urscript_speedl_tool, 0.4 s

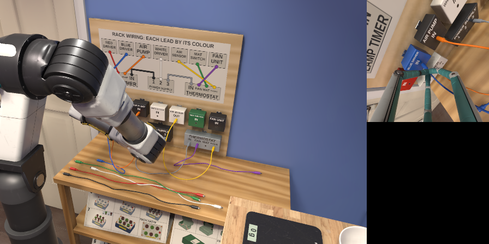R -289 679 1253, 18 64 74, -16 77 -62, 0, tips 0 -1 197, 3 4 201, -5 3 200. Base. Camera 1629, 2 50 87, 100 -4 0

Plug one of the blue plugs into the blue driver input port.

speedl(in_tool([0.002, -0.019, 0.016, 0.00, 0.00, 0.00]), a=5)
rq_move(199)
set_thumb([0.000, -0.026, 0.014])
set_index([0.032, 0.017, 0.025])
set_middle([-0.032, 0.019, 0.025])
set_base([0.000, 0.000, 0.000])
